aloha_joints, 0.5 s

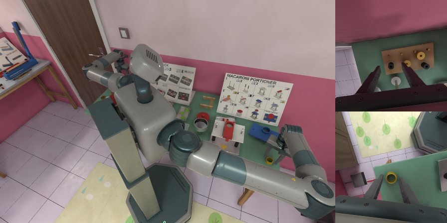R joints 79 60 -94 100 -98 77 -152, 587 -399 37, 0 0 -100, -22 98 0, 53. L joints 112 112 -114 79 82 -84 2, 230 858 57, 0 0 -100, 55 -83 0, 71. Torso joints 703. Base. Camera -127 -495 987, 34 60 -73, 83 -56 -7
[1.953, 1.962, -1.988, 1.382, 1.439, -1.468, 0.039, 0.56, 1.379, 1.053, -1.638, 1.739, -1.707, 1.346, -2.658, 0.42, 0.703, 0.000, 0.000, 0.000]

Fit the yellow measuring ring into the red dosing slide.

[1.953, 1.963, -1.988, 1.382, 1.439, -1.468, 0.038, 0.56, 1.363, 1.047, -1.642, 1.731, -1.718, 1.330, -2.657, 0.42, 0.703, 0.000, 0.000, 0.000]
